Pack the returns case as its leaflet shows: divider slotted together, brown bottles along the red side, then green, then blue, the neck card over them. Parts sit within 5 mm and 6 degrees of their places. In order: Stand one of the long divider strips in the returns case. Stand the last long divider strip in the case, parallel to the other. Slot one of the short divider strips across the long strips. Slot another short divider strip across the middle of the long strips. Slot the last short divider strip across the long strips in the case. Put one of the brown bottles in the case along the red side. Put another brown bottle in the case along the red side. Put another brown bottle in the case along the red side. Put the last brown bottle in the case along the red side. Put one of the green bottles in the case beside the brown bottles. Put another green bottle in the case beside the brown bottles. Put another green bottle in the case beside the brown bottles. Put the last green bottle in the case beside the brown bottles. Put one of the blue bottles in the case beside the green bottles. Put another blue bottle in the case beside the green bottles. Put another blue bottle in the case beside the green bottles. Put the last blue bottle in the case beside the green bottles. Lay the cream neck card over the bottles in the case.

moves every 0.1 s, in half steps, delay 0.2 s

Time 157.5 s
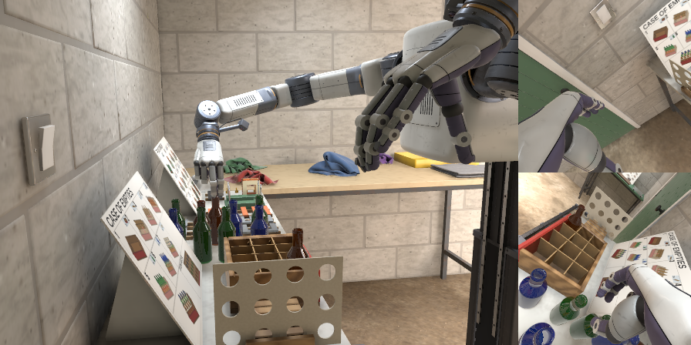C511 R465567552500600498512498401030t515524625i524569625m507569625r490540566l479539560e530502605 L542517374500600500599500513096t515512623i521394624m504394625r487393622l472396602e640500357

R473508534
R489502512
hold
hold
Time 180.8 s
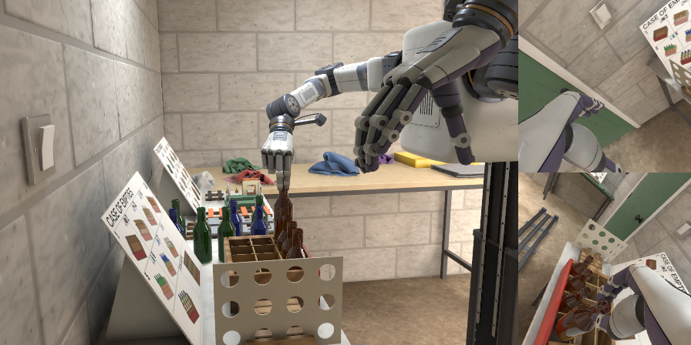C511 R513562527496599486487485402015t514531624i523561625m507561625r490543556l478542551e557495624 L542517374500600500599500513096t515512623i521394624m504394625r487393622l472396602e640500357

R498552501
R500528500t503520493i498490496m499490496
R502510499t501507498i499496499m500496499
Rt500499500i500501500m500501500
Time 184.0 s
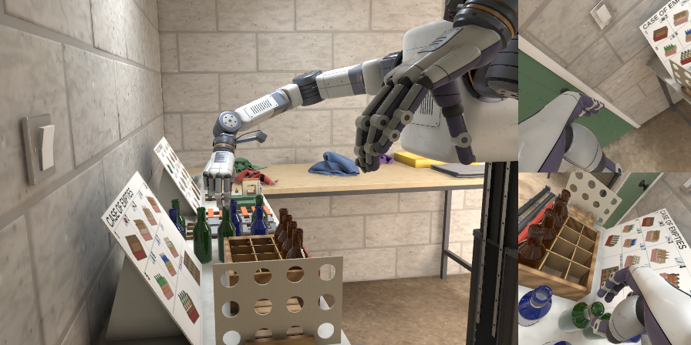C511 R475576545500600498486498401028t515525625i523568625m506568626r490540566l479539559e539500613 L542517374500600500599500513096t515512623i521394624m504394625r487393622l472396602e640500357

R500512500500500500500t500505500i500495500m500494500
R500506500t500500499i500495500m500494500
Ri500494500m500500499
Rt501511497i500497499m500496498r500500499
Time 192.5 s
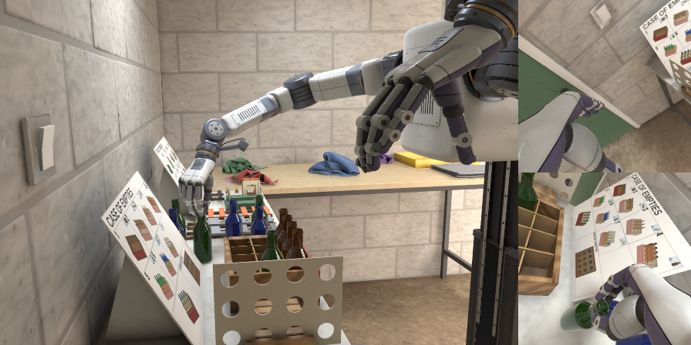C511 R459579544499600498461498408019t515529624i524562626m507563626r490541566l479539560e532502606 L542517374500600500599500513096t515512623i521394624m504394625r487393622l472396602e640499357

Rt502526490i498488496m499486494r500500497l501500497
R500492500t502522493i498490497m500488495r500500497l501501498
R500474500t502524491i498489496m500487494l501501498
R502444496t501518494i499493497m500490496r500500497l500500498e506468511
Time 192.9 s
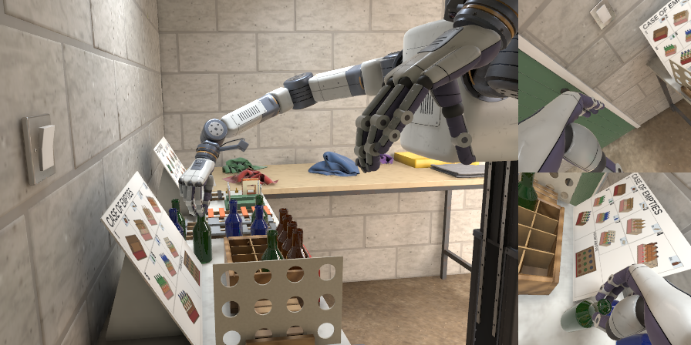C511 R459579545499600498461498408015t516531624i524561625m505562626r490540562l479539556e532502607 L542517374500600500599500513096t515512623i521394624m504394625r487393622l472396602e640499357

R510410490500500500500l500500498
R524394476r500501497l500500498
R539394459500502500500t501520493i498491497m500489495r500501497l500501498
R555412441500504500500t501523492i498490497m500487495l500501498
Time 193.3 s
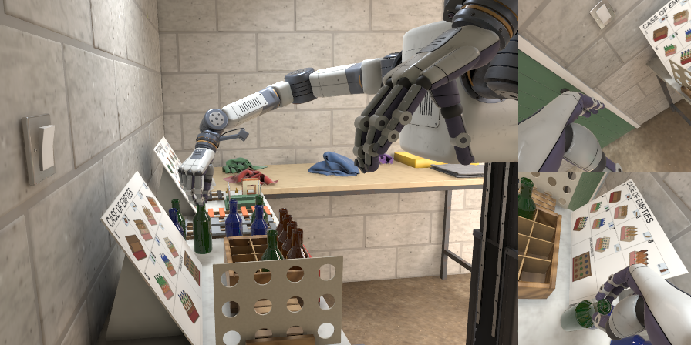C511 R460566543499600498461498408016t516531624i524562625m506562626r490540559l479540554e534494610 L542517374500600500599500513096t515512623i521394624m504394625r487393622l472396602e640500357

R568436425500506500500t502525491i498489497m500486494r500501498e512458508
R578462415500508497500l500501499
R582480411500508497500i498489496r499501499
R584492410499508498500r499501499
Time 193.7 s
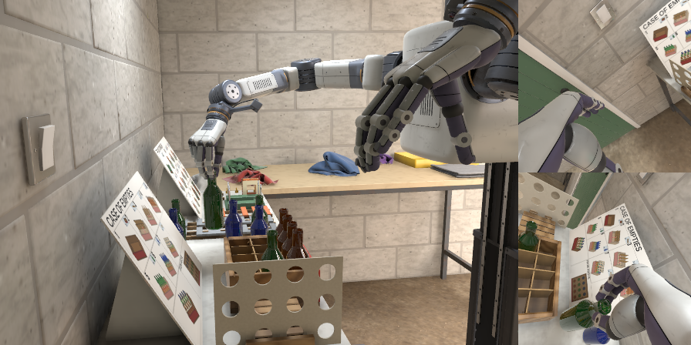C511 R472550530499600499458498409016t516532624i524562625m507563626r490542556l478541551e536486611 L542517374500600500599500513096t515512623i521394624m504394625r487393622l472396602e640500357

R584498410499508498500
R584498410499506498500
R582500411499506498500
R571500422499506498500
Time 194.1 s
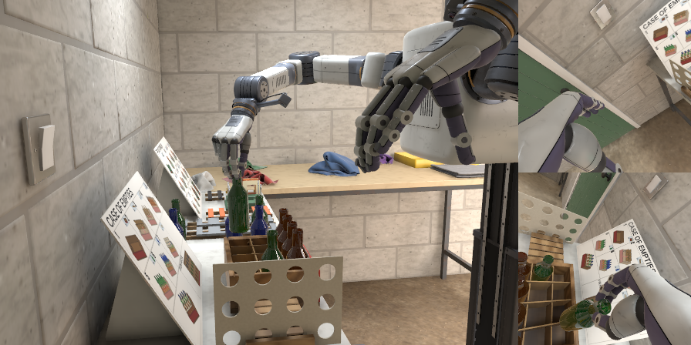C511 R489548512499600499453499412016t516531624i524561625m507562626r490542556l478542551e532483607 L542517374500600500599500513096t515512623i521394624m504394625r487393622l472396602e640500357

R550500444
R527500470500504500500e481494479
R512500490
R504498499
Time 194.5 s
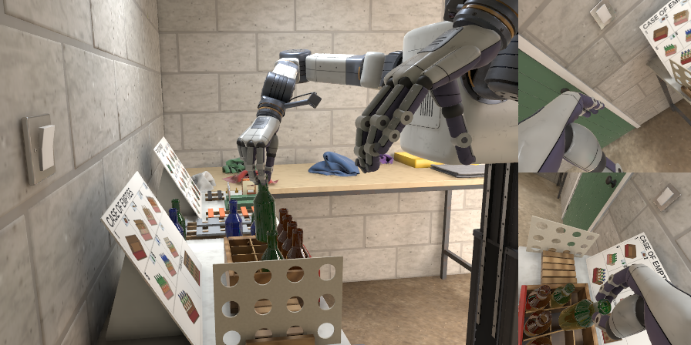C511 R502548498500600499450499413016t516531624i524561625m507562626r490543556l478542551e525483600 L542518374500600500599500513096t515512623i521394624m504394625r487393622l472396602e640500357

hold
hold
R499516498500500503500
R499534498502500506500
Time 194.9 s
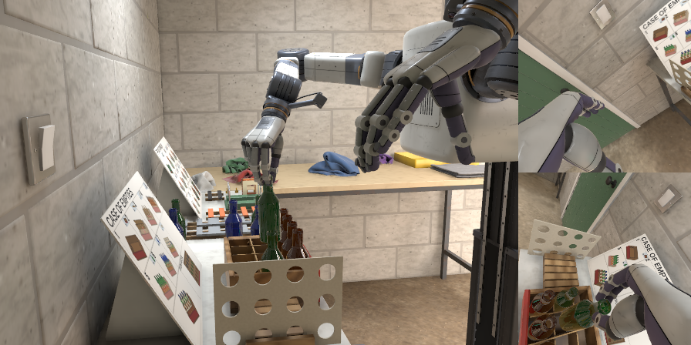C511 R503548497499600499449498414016t516531624i524561625m507562626r490543556l478542551e525483600 L542517374500600500599500513096t515512623i521394624m504394625r487393622l472396602e640500357

R502548499
R500552500
R500564500
R500572500
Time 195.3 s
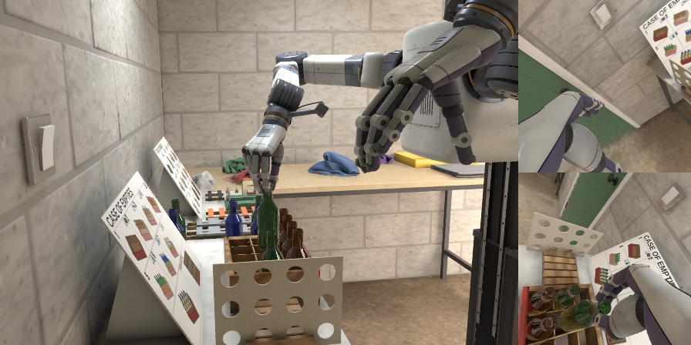C511 R503555497497600500449498414016t516531624i524561625m507562626r490543556l478542551e523488598 L542517374500600500599500513096t515512623i521394624m504394625r487393622l472396602e640500357

R500576500e494544489
R500572500e495540491
R500552500e498530494
R501530502t501519493i499492497m499489495e499516496
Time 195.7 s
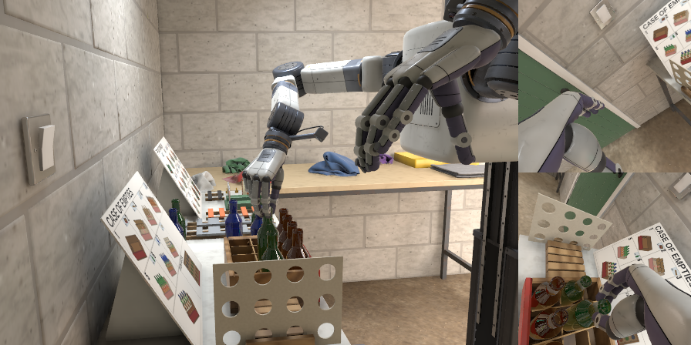C511 R503570497497600500449498414016t516531624i524561625m507562626r490543556l478542551e522497597 L542517374500600500599500513096t515512623i521394624m504394625r487393622l472396602e640500357

R500512500t500507498i500497499m500496498e500506500
Rt500499500i500501500m500501500
Rt500497500i500504500m500503500
Rt500496500i500505500m500505500
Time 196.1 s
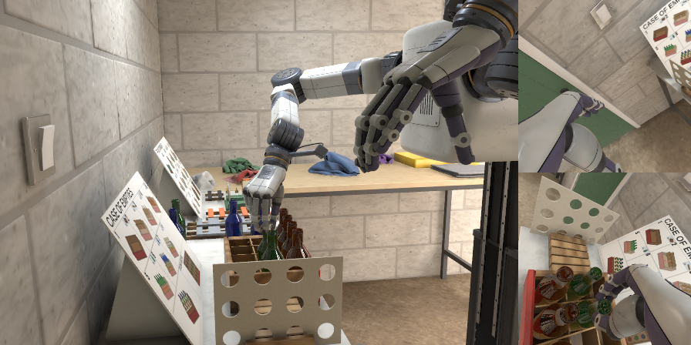C511 R503576497497600499449498414017t516530624i524562625m507563626r490543556l478542551e522499596 L542517374500600500599500513096t515512623i521394624m504394625r487393622l472396602e640500357

Rt500494500i500508500m500507500r500500503l501498503
Ri500504501m500505500r500499503l500499503
Rt500498500m500502500r500498507l501498505
R501490502r500500504l500499503
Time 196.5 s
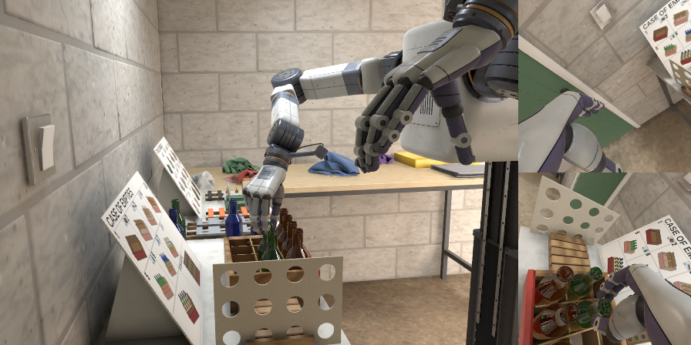C511 R503576497497600500449498414029t516525624i524569625m507569626r490542557l478541552e522499596 L542518374500600500599500513096t515512623i521394624m504394625r487393622l472396602e640500357

R501472502r500500503
R498450520r500500502l500500502
R496434549500502500500r500500502
R495442583500504500500m500499500r500500502
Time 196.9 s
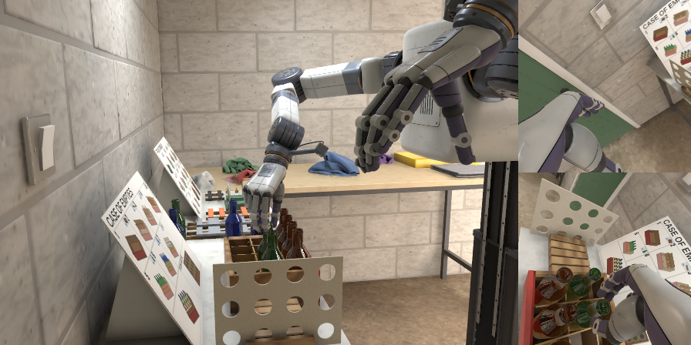C511 R503572497497600499449498414031t516524624i524569626m507570626r490541562l478540556e523496598 L542517374500600500599500513096t515512623i521394624m504394625r487393622l472396602e640500357

R495472609500506497500r500500502l501500502
R494500623500506497500
R492512627499506498500r500499501e606492574 Le500498500
R492514627499506498500r500499501
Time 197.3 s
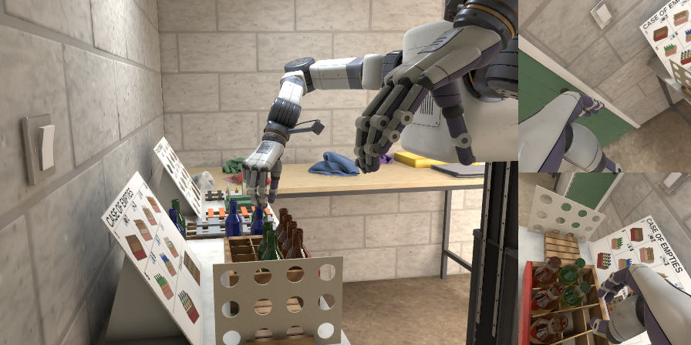C511 R502563516497600500447498415030t516524624i524569626m507569626r490541565l478539559e540490614 L542517374500600500599500513096t515512623i521394624m504394625r487393622l472396602e640500357

R492514627500506497500
R493514626502506499500
R492514627500506500500
R492512627500506500500
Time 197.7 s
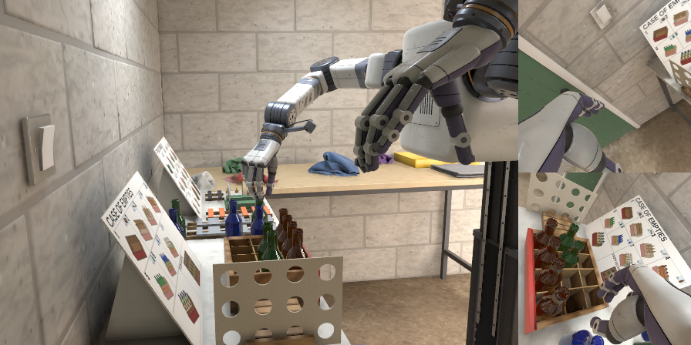C511 R500566539498600499443498418030t516524624i524569626m507569626r490540566l479539559e557490624 L542517374500600500599500513096t515512623i521394624m504394625r487393622l472396602e640499357

R491512623502504499500
R493512606502504499500
R496508575
R497504544500502500500
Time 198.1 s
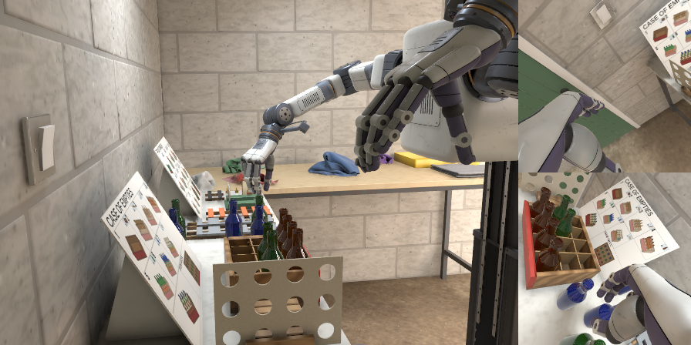C511 R498569568499600499440498420030t516524624i524569626m507569626r490540566l479539559e578493630 L542517374500600500599500513096t515512623i521394624m504394625r487393622l472396602e640499357

R498502517
hold
R500500500
hold
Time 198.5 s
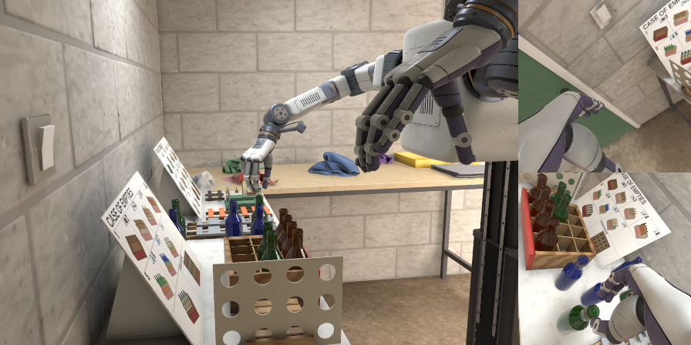C511 R498570575499600498439498421030t516524624i524569626m507569626r490540566l479539559e580493630 L542517374500600500599500513096t515512623i521394624m504394625r487393622l472396602e640499357

R498502501
R498510501
R498520501
R497530500
R499536498t499505500i500493500m500494500
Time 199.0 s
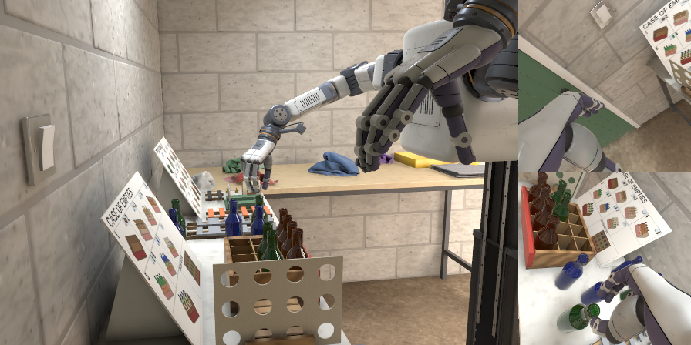C511 R498571576499600499439498421030t516524624i524569626m507569626r490540566l479539559e579493630 L542517374500600500599500513096t515512623i521394624m504394625r487393622l472396602e640499357

R500534500502500499500
R500526500t500505500i499493499m500494499
R500514500500500500500t500505500i499493499m500494499
R500508500t501500500i500498500m500499500
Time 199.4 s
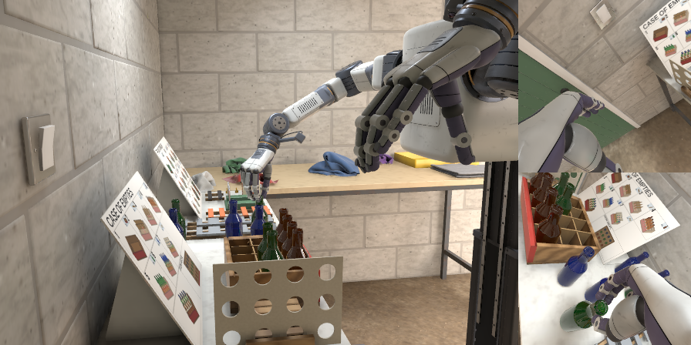C511 R498578576499600499439499421020t515528624i524563626m507564626r490540566l479539559e576493629 L542517374500600500599500513096t515512623i521394624m504394625r487393622l472396602e640499357

Rt501509497i499495498m499496498r500500499l500500499
Rt502520494i498491497m499493497r500500497l500500497
Rt502526490i498488495m499489495
R501502502r500500497
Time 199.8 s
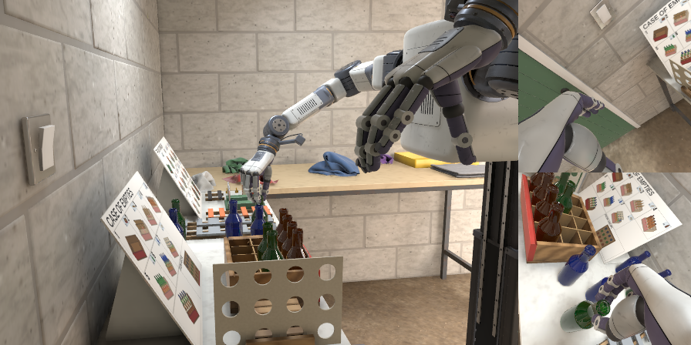C511 R498579575499600499439498421017t515530624i524561625m506562625r490540565l478539558e575493629 L542517374500600500599500513096t515512623i521394624m504394625r487393622l472396602e640499357

Rt502524491i498486495m500489495r500500497l501501498
R500490500l501501498
R500470500r500500497l501501498
R499436498
